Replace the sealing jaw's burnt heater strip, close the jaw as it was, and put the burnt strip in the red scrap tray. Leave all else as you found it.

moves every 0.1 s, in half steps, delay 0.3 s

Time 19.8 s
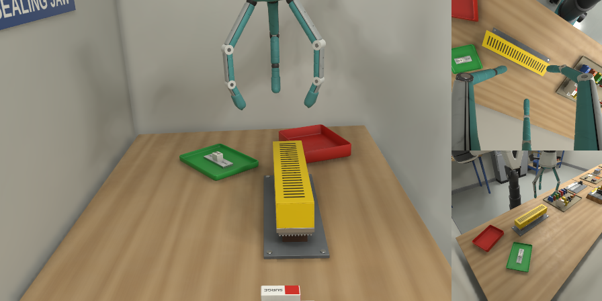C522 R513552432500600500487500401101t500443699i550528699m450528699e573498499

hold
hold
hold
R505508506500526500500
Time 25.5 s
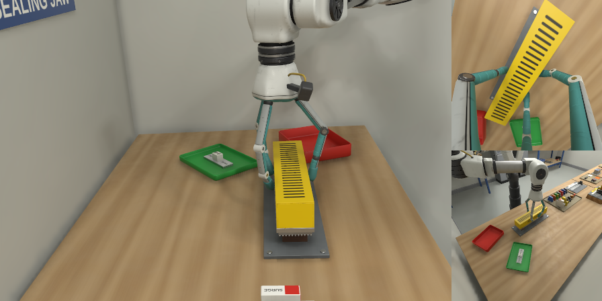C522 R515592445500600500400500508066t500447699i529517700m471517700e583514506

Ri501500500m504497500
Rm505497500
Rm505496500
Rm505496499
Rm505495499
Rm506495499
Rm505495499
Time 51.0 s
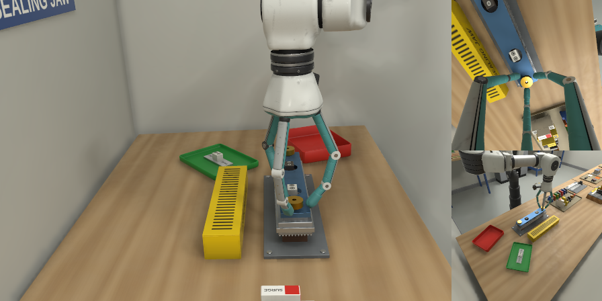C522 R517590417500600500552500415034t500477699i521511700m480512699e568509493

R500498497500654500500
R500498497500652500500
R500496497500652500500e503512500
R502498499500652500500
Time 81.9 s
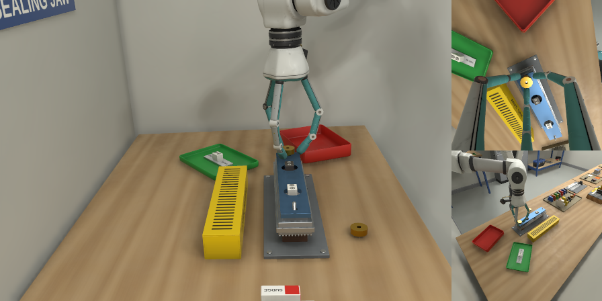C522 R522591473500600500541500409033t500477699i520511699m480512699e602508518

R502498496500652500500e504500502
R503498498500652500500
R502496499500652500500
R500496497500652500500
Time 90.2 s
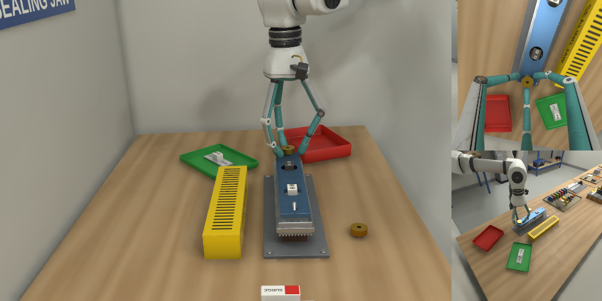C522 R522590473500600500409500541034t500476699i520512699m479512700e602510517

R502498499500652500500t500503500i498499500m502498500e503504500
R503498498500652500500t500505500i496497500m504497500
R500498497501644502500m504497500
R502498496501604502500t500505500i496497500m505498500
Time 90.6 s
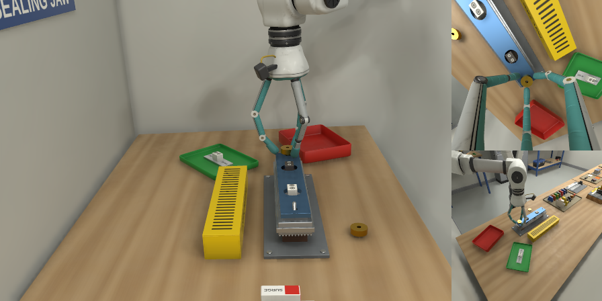C522 R522590473500600500472500596034t500476699i520512699m479512700e602510517

Rt500499500i495498500m505498500
R503498498500520500500t500501500i499500500m501499500
Rt500505499i494498498m505495498
Rt500510497i489494496m511493496
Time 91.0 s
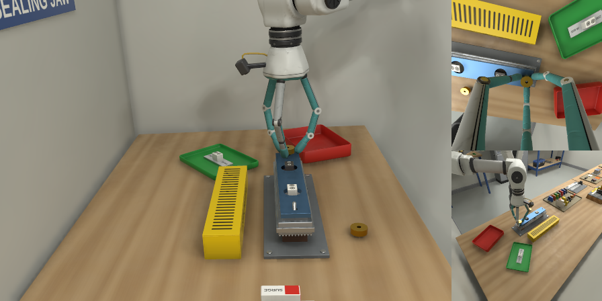C522 R522590473500600500545500590025t500481700i517509700m484510700e602511517

Rt500512496i485492494m514491494
hold
R502496499500492500500
R502496499500452500500m513492495
R502496499500404500500e501492502
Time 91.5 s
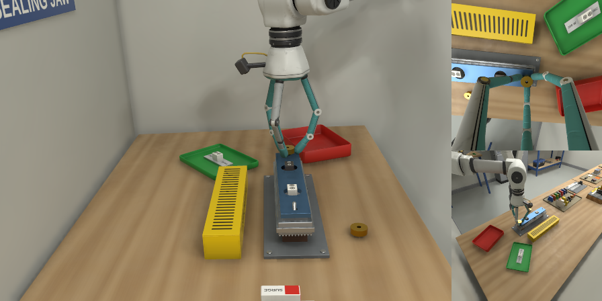C522 R522590473500600500549500587022t500482699i516508699m486509699e602511517

R502496496500366500500
R503496498500350500500
R503496498500346500500
R503496498500346500500e501492502
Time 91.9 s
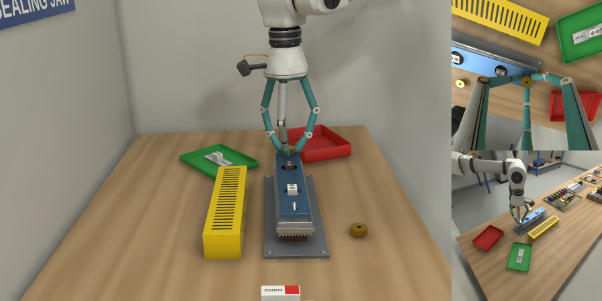C522 R522590473500600500519500598022t500482699i515509699m485508699e602511517

R503496498501346502500
R503496498501344502500
R503496498500344500500i487491495m514493495
R502496499500344500500e501492502
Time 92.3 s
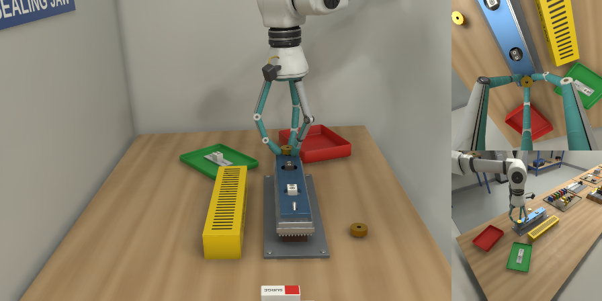C522 R522590473500600500436500577022t500483699i515509699m485509699e602510517

R502496499500346500500
R502496499500346500500
R503496498500346500500
R503496498502344499500
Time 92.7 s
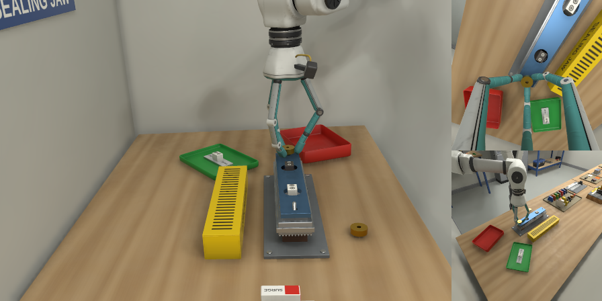C522 R522590473500600500400500499022t500483699i516509699m486510699e602509518

R503496498500344500500e501490502
R503496498501344502500
R503496498500346500500
R503496498500346500500
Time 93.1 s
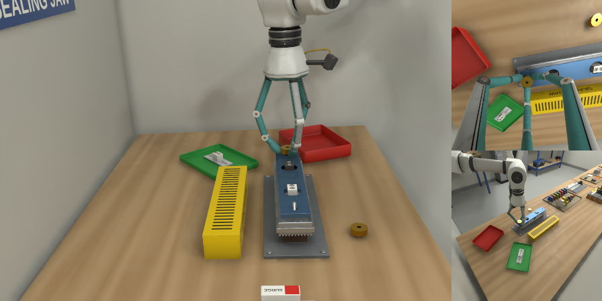C522 R522590473500600500438500422022t500483699i515509699m485510699e602509518

R503496498500346500500
R503496498500346500500i487491495m515494495e500496500
R503496498501346502500
R503496498501344502500
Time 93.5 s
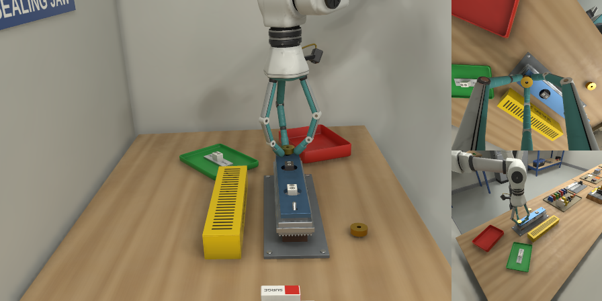C522 R522590473500600500522500402022t500483699i515509699m485510699e602508518

R503496498501344502500e500496500
R503496498500344500500
R503496498500346500500
R503496498500354500500e500496500
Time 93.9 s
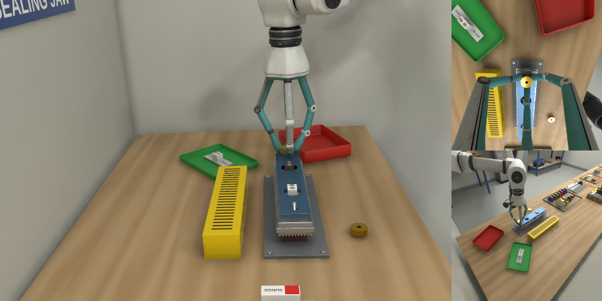C522 R522590473500600500590500456022t500483699i515509699m485510699e602507518

R503496498500394500500
hold
hold
hold
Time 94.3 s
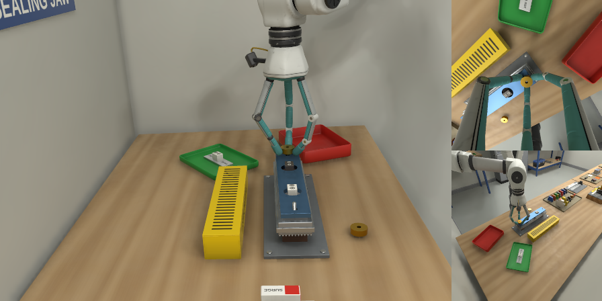C522 R522590473500600500592500539022t500482699i515508699m486510699e602507518

hold
hold
R503496498501510502500t500505499i493496498m507497498
R503496498501524502500t500499500i499500500m500500501
R503496498500566500500i501501500m499500500
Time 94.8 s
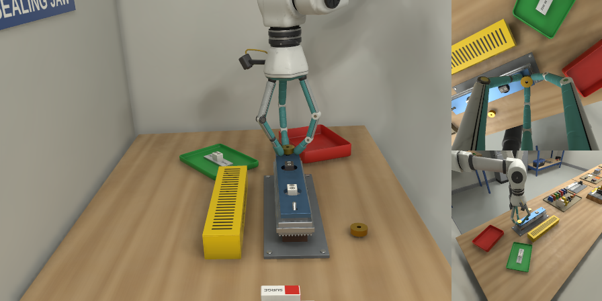C522 R522590473500600500585500553022t500482699i515508699m486510699e601506518

R502496499500606500500t500499500i501501500m499501500e500500500
R500498497500636500500t500499499i501501499m498501499
R500498497500648500500t500498500i502501500m497501500
R502498496500650500500t500497500i503502500m497501500
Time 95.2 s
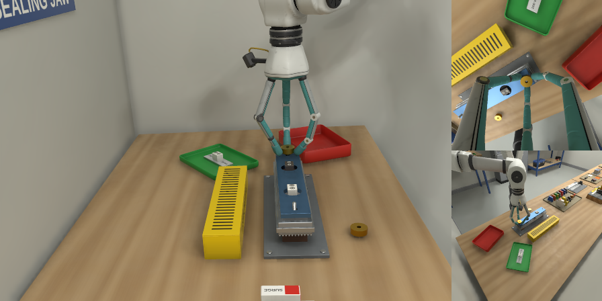C522 R522590473500600500594500534026t500480699i517509700m485510700e602506518

R502496499500652500500m497501500e500500500
R502496499500652500500i502502500
R500496497500652500500
R502498496500652500500m499500500
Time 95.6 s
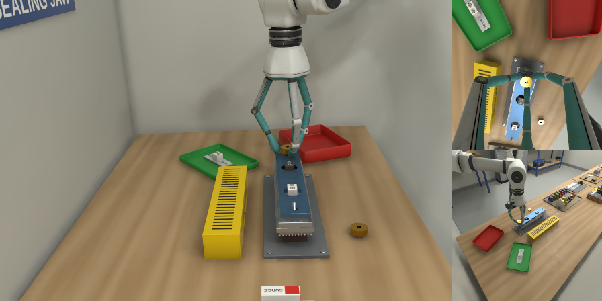C522 R522590473500600500588500453031t500477699i519510699m482512700e602507518

R503498498500652500500
R502498499500652500500t500499500e503506500
R502498499500652500500
R500496497500652500500
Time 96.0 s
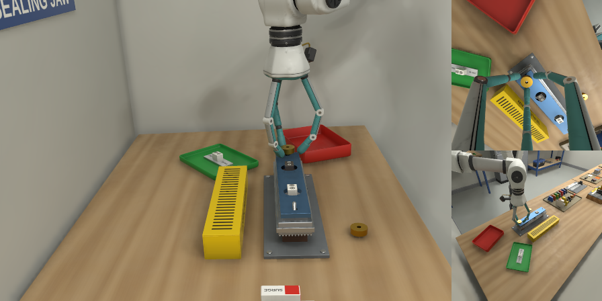C522 R522590473500600500521500402034t500477699i521512699m480512699e602507518

R502498496500654500500e500502500
R500496497500654500500
R502498499500652500500
R502496499500652500500
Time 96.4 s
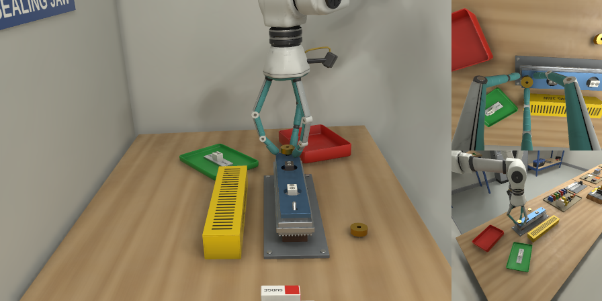C522 R522590473500600500438500421035t500476699i521512699m480512700e602509518

R503498498500652500500e503504500
R503498498500652500500
R502498496500652500500
R500498497500652500500e504500502
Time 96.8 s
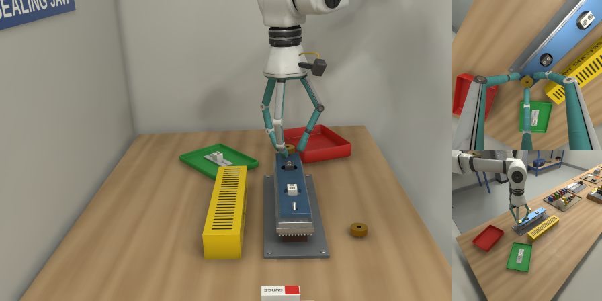C522 R522590473500600500400500498035t500476699i521512699m480512700e602509518

R500496497500652500500
R500496497500652500500
R502496499501652502500t500502500i498499500m502498500
R503498498501652502500t500504500i496498500m504497500
